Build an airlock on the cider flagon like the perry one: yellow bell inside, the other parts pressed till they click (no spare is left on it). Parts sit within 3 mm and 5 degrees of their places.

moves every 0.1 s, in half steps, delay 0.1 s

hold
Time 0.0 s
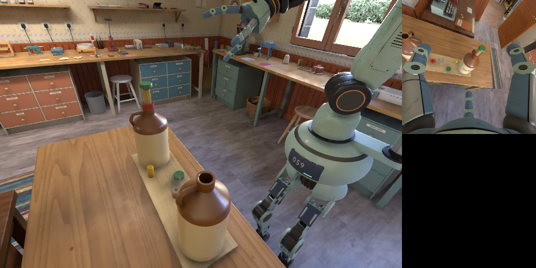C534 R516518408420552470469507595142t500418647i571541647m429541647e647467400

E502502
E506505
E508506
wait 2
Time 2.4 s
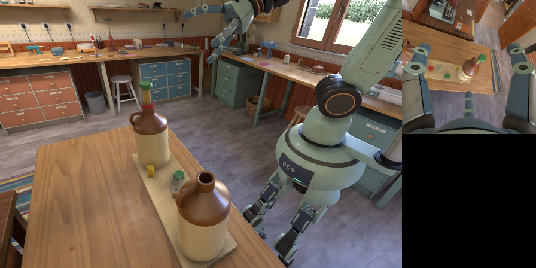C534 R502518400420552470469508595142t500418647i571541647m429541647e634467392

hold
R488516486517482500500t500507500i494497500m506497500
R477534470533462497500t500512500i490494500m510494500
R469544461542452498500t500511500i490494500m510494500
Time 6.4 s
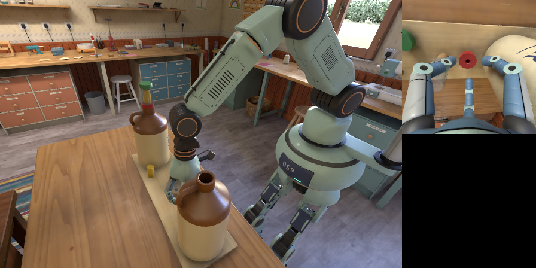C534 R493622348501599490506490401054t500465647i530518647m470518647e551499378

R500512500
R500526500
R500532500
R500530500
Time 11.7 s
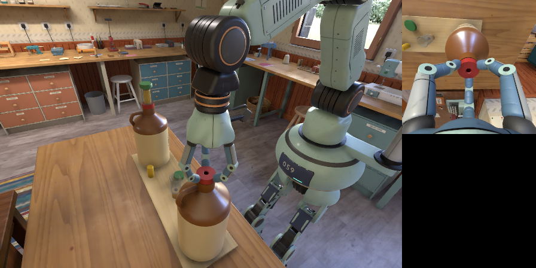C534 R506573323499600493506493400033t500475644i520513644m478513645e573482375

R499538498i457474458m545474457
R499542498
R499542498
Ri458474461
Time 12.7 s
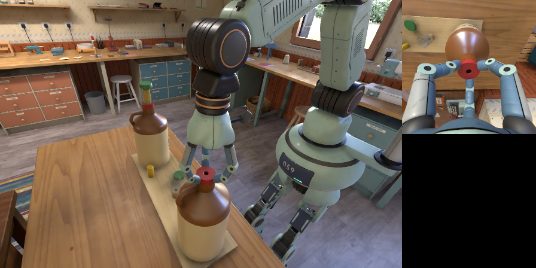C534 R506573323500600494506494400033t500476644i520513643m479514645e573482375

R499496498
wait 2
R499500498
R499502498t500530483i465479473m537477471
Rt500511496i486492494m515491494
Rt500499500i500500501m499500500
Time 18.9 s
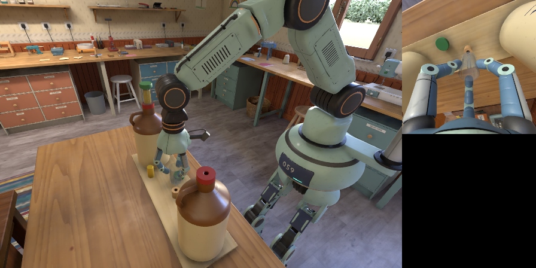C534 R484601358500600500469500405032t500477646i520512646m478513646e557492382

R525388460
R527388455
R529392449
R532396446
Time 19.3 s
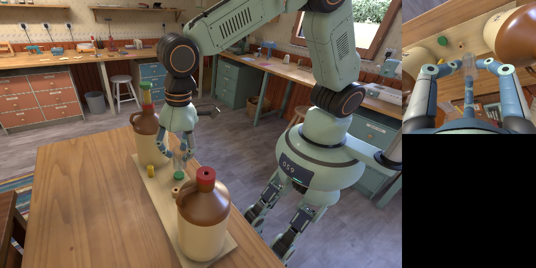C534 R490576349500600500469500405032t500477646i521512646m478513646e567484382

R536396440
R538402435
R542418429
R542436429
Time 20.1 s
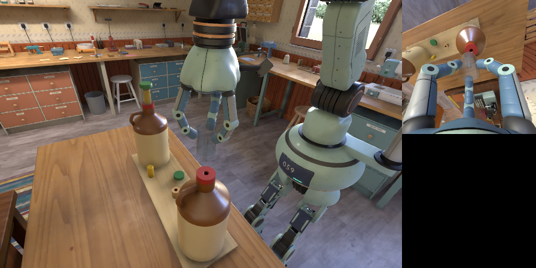C534 R505547323500600500469500405032t500477646i521512646m478513646e575481375

hold
hold
R500500500
R500506500
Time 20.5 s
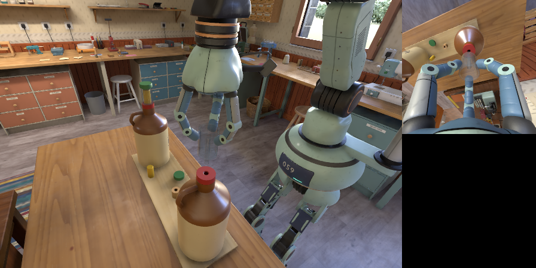C534 R505547323500600500469500405032t500477646i521512646m478513646e575481376

R500518500501500497500
R498526501
R498528501i479490489m520488489
R500522500
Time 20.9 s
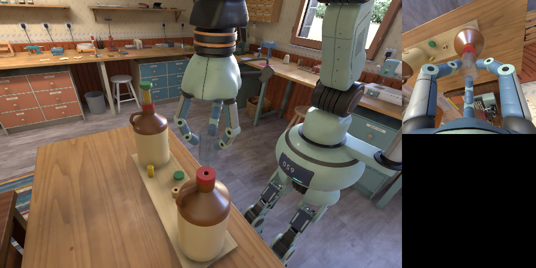C534 R505551323502600500469501405032t500477646i521512646m478513646e574482375

R500516500
R500514500
R500514500
R500510500
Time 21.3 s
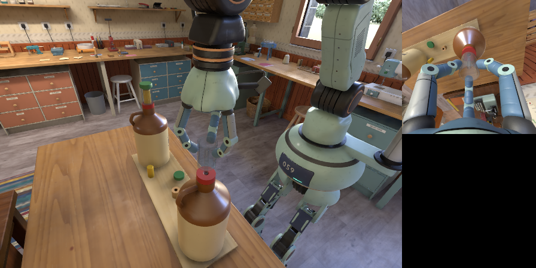C534 R505555323502600500469501405032t500477646i520512646m478512646e574482375

hold
hold
R500500500
hold
R500506500
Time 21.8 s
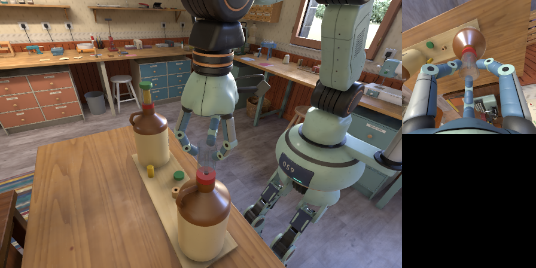C534 R505556323502600500469501405032t500477646i520512646m478512646e574482375

R500514500
R500520500
R500522500
R500524500
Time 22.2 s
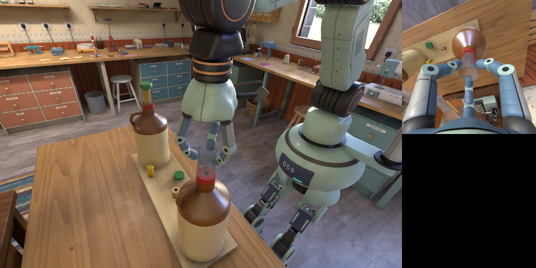C534 R505560323502600500469501405032t500477646i520512646m478512646e573482374

R500524500
R500530500t500517492i478488488m522488488
R499538498t500520490i475485485m525486486
R497540499t500523488i471483481m529483482
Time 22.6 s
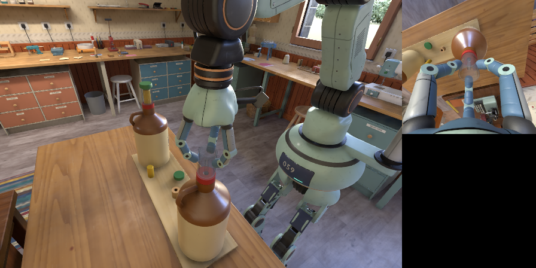C534 R506561323501600499469500405031t500477645i520511644m478512644e573482375

Rt500528485i466480476m534481477
Rt500532481i462478470m539478471
Rt500534478i459477466m541477467
Rt500535478i459476465m542477466
R497528497
R497514497
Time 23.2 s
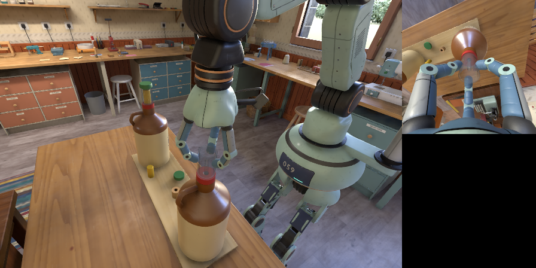C534 R506561323501600499469500405030t500478644i520511643m478511643e573482375

R497504497
R497498499
R497498499
R497498499
Rt500534479i459477466m541478468
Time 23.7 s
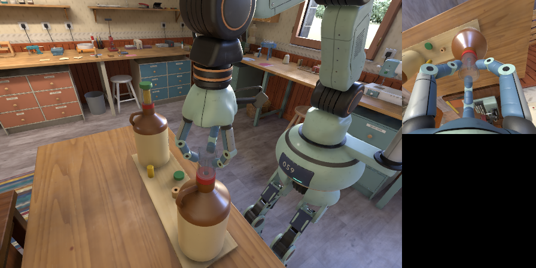C534 R506561323502600500469501405030t500477645i520511644m479511644e573482375

Ri460478467m540478469
hold
Rt500532480i461479469m539479470
R497502499t500532481i462479470m538479471
Rt500517492i478488488m522488489
Rt500501500i499500500m501500500
Rt500498500i501501500m499501500
Rt500497500i503502500m497502500
R500502500t500494500i505504501m495503501
Rt500493500i507505501m493505501
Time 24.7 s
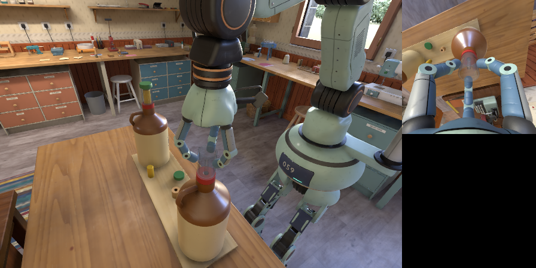C534 R505561323502600500469501405037t500473645i523512645m476512645e573482374

R500500500t500493501i506504501m496504501
R500486500t500496501i503502501m498502501
R500460500m499501501
R496444506500504500500t500503501i497498501m503499501
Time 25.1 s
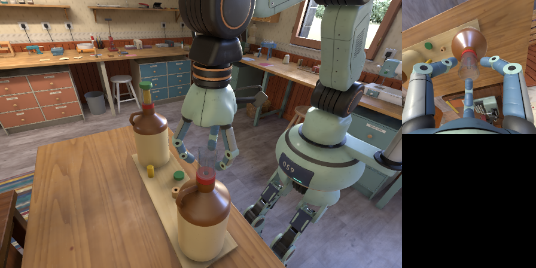C534 R505558323502600500469501405051t500466646i529517646m471516646e574482375

R490444513503510501500i496498500
R475460529505516502500t500505500i496498500m504498500
R458482550505520502500t500505500i496498500m504497500
R445508568505526502500t500510497i488493496m512493496
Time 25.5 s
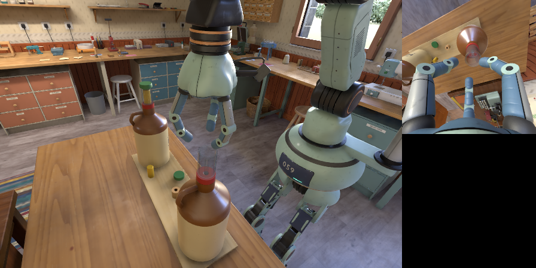C534 R501548328500600502461502408044t500470647i526515647m474515647e572482377

R434532581508532503500t500502500i498499500m502499500
R431550584509536505500t500511496i486492494m513492494
R434560581509538505500t500497501i504502502m496502502
R435568578509538505500
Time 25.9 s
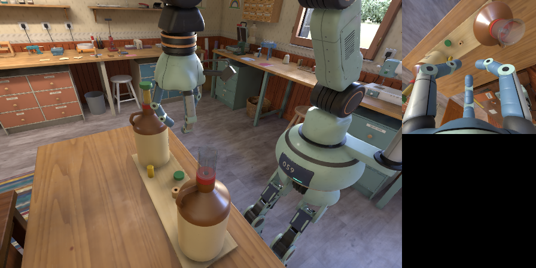C534 R487556345499600507439506421023t500479644i516509644m484509644e564486380

R438574575509536507500
R441580572509532505500
R442584569508526503500
R445588566506518504500
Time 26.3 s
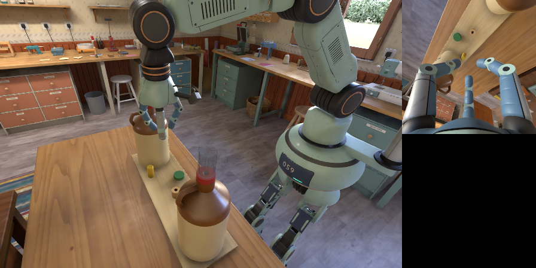C534 R473573362500599514420508440036t500474646i523513647m477513647e553495382

R450592563
R454598557501502502500
R456604552
R465606542
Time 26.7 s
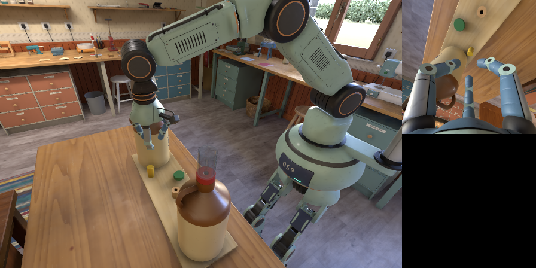C534 R462594376500599516417508445037t500473646i523513647m477513647e542507386

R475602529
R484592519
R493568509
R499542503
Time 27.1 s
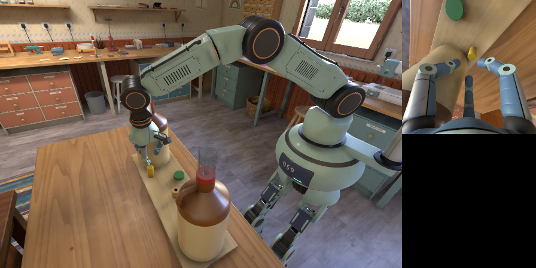C534 R457615382499599516417508445037t500473646i523513647m477513647e536518387

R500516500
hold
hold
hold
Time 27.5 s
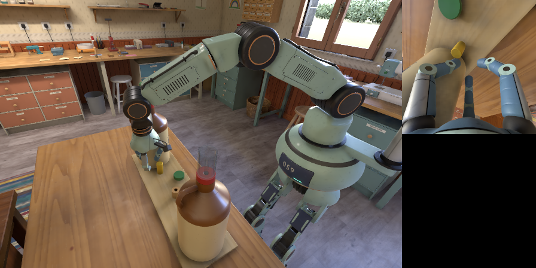C534 R457619382499599516417508445037t500473646i523513647m477513647e535519387

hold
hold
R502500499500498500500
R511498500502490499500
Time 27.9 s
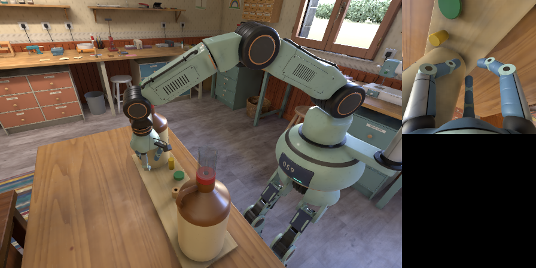C534 R457619382499599516417508445037t500473646i523513647m477513647e535519387

R524494501504480500500
R536490505507468501500
R542490509508460503500
R538498515508460503500
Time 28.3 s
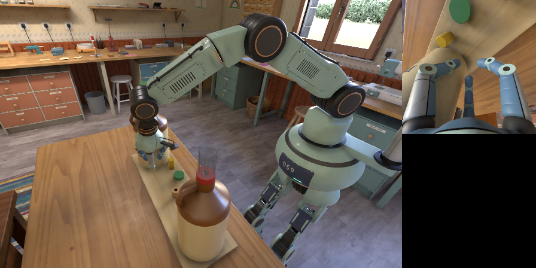C534 R463617383494598519428509431037t500473646i523513647m477513647e541509386

R529506518507464501500
R514510518507472501500
R500510517504480500500
R497508510
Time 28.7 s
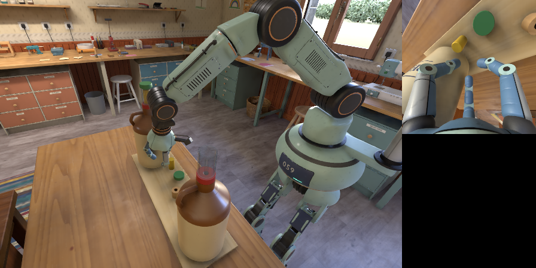C534 R468618387487597522447512416037t500473646i523513647m477513647e544504387

hold
hold
hold
R507494495500492500500
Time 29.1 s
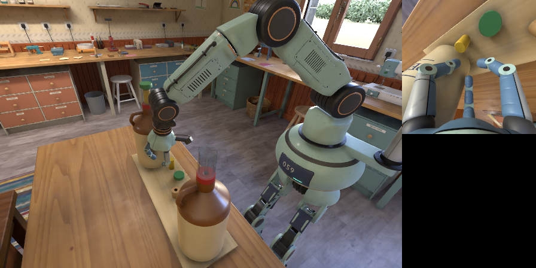C534 R467619388487597522450512415037t500473646i523513647m477513647e543505387

R514488492499482498500
R522490500497474499500
R526496511497470497500
R527502524497468497500
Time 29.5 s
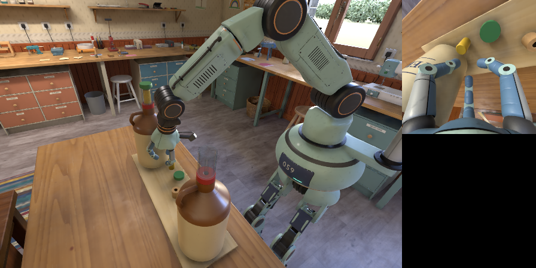C534 R472617388484597518466512407037t500473646i523513647m477513647e547500388

R523508530497468497500
R516508524497474497500
R510508520497482497500
R505504511497490499500
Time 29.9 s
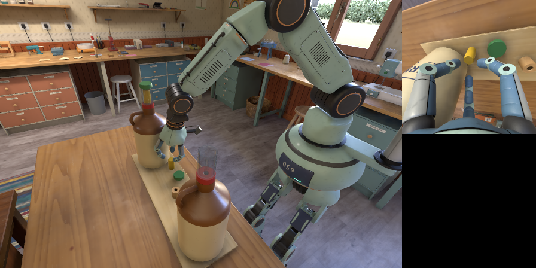C534 R475619393483598512485510402037t500473646i523513647m477513647e549497392

hold
hold
hold
R500510500
R499522503
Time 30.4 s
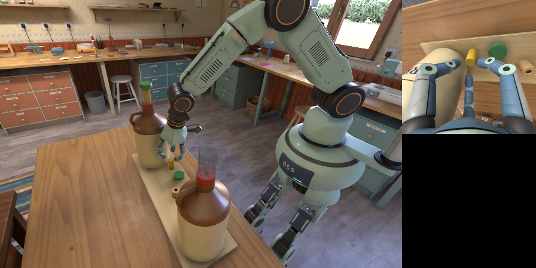C534 R475619393483598511487509401037t500473646i523513647m477513647e548497393

R499528503
R500528500
R500520500
R500512500
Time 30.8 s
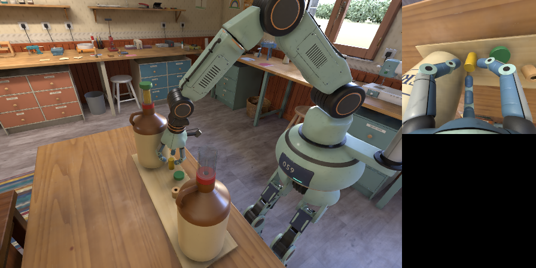C534 R475625394483598512487509401037t500473646i523513647m477513647e546500392

hold
hold
Rt500504500i495498500m505498500
R500500500
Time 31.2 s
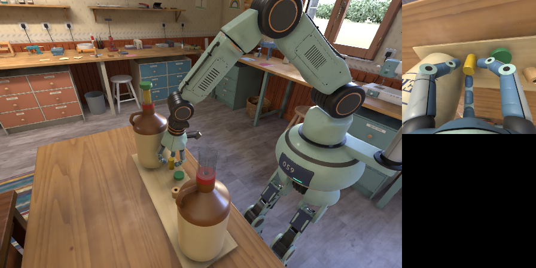C534 R475626394483598512487509401037t500473646i523513647m477513647e545500392

Rt500504500i495498500m505497500
Rt500504501i495497500m505497500
Rt500504501i496497500m504497500
Rt500505500i495497500m505497500
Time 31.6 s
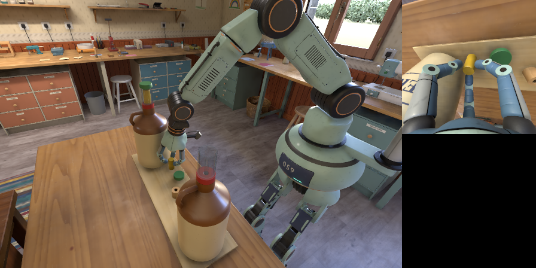C534 R475626394483598512487509401024t500479647i517510647m483510647e545501392

Rt500506500i495497500m505497500
Rt500505498i495497497m506497497
Rt500510495i487492492m513492492
R500502500t500516491i480488487m520488486
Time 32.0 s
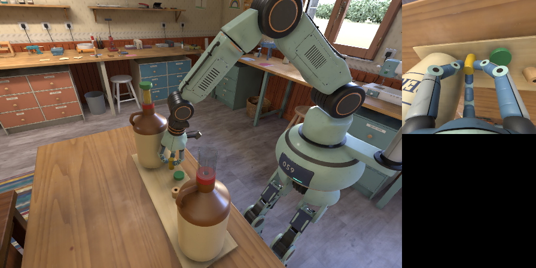C534 R475626394483598512487509401019t500481647i515508647m485509647e545500392

Rt500516491i480489487m520488487
Rm519488488
hold
hold
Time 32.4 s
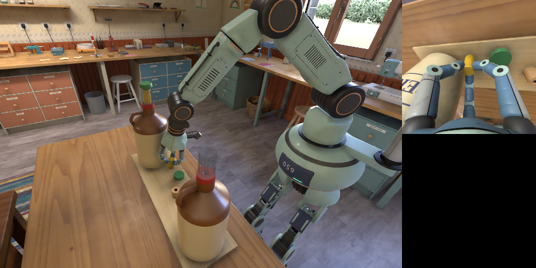C534 R475626394483598512487509401017t500482646i514508646m486509646e545501392

R501472497i481490488
R502442495
R510414481
R516396465
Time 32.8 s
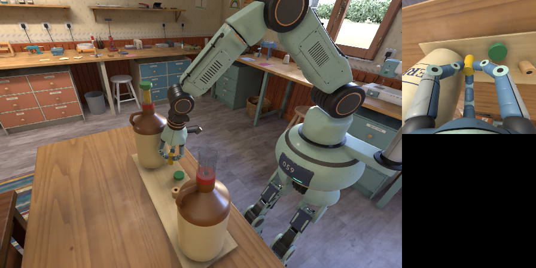C534 R476615392483598511487509401017t500482646i514508646m486509646e551494392

R519390451
R522394443
R526398437
R529398432
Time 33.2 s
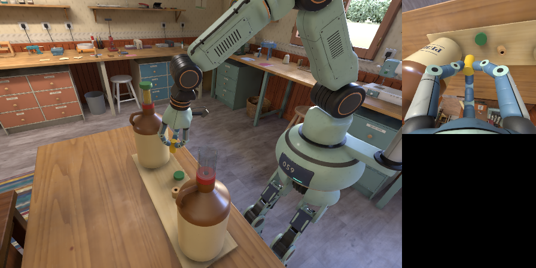C534 R481591380483598511487509401017t500482646i514508646m486509646e565483390

R530402430
R529406428498502496500
R531408423t500515493m518487488
R532412420498500494500
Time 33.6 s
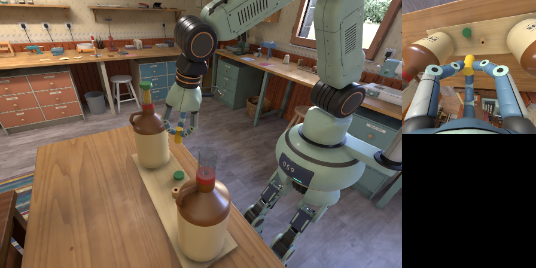C534 R488570363484598511486509401017t500482646i514508646m486509646e575478387

R533414417
R535420417498500494500
R537424411498500494500
R536430408496500495500
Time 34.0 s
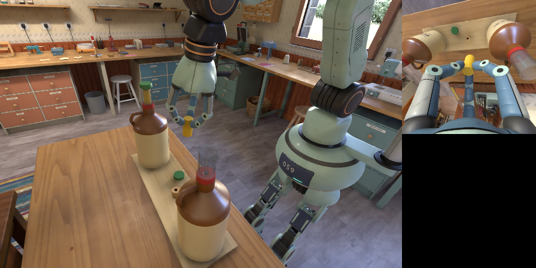C534 R496551344487599510487508401017t500482646i514508646m486508646e579477383

R538440407
R536456412498500496500
R528478430498500496500
R519496451
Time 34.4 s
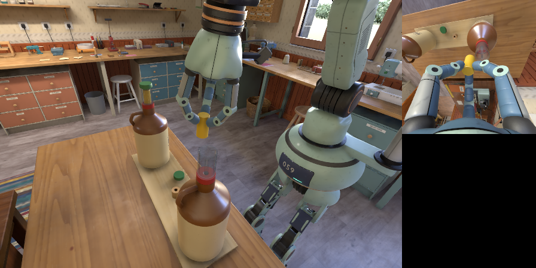C534 R504541326490599509487507401017t500482646i514508646m486508646e578479376

R509500475
R503500492
R500500500497500499500
hold
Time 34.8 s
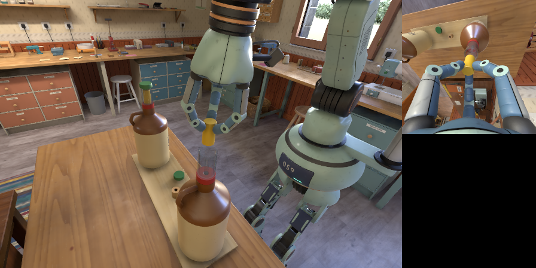C534 R506541322490599508487506401017t500482646i514508646m486508646e578480374

hold
R500512500501500502500
R501524502502500504500
R501526502
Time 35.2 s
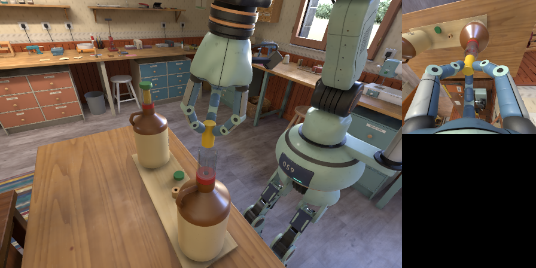C534 R506544322489599508487506401017t500482646i514508646m486508646e579479375

R500524500
R500526500
R500526500
R500526500
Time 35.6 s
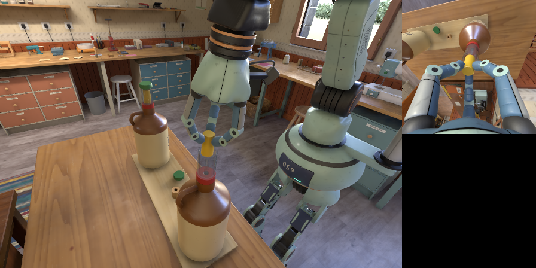C534 R506549322489599508487506401017t500482646i514508646m486508646e578479375

R500526500
R500518500i481491489m518486488
R500510500
R500506500
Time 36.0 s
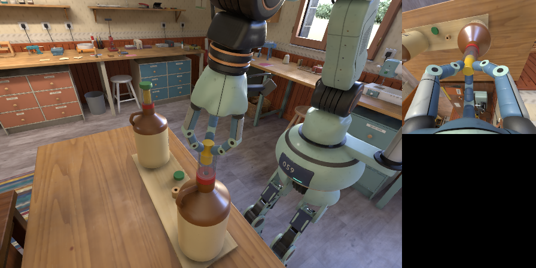C534 R506554322489599508487506401017t500482646i513508646m486508646e578480374

hold
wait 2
Rt500508496i491495495m510493494
Rt500501500i499500500m501500500
Rt500498500i502501500m498501500
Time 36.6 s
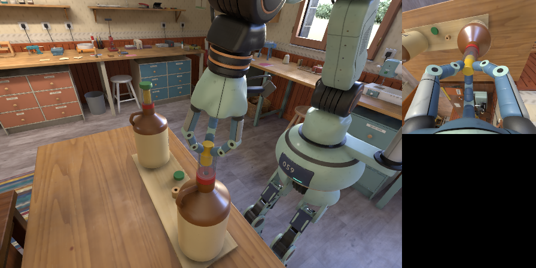C534 R506554322489599508487506401018t500481646i513508646m485508646e578480374

Rt500496500i503502500m497502500
Rt500492500i508504500m493504500
Rt500492500i509505500m493504500
Rt500496500i509505501m495503500
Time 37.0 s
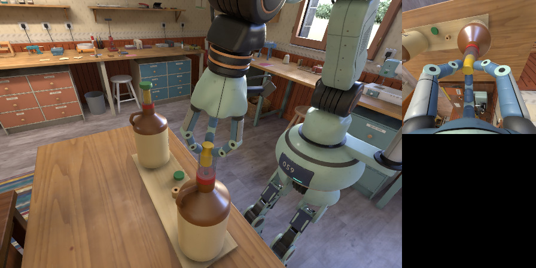C534 R506554322489599508487506401029t500475647i517510646m480511647e578480374

Ri508504501
Rt500501500i502501501
Ri499499500
hold
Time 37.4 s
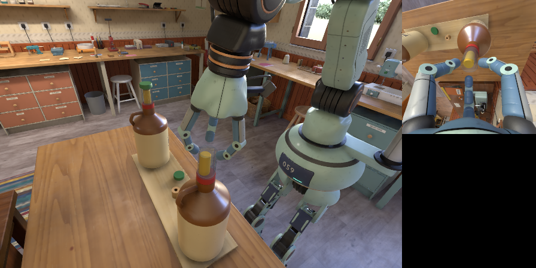C534 R506554322489599508487506401038t500473647i524514647m477513647e578480374

hold
R495494489491500489500t500494500i505503500m495503500
R491490478485500478500
R485496469489500483500m495503500
R486504465495500493500
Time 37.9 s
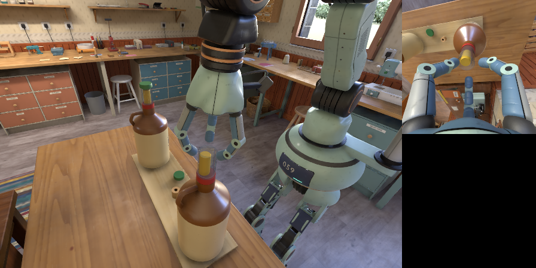C534 R505553319498600501487501401047t500468647i527516647m473515647e573484372

R492514475
R494522491
R496520502
R501512502
